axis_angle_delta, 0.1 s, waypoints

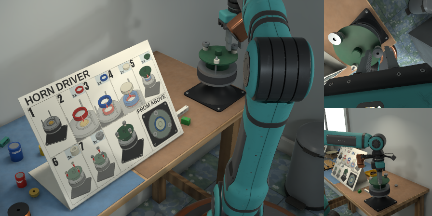R 352 -238 180, -1 0 -100, -29 -96 1, 34. Base. Camera -501 712 818, 65 -50 -58, -61 -79 0

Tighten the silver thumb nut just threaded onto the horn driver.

rotation: 0.01 0.00 -1.00 0.8
base: 0.0 -0.1 0.0
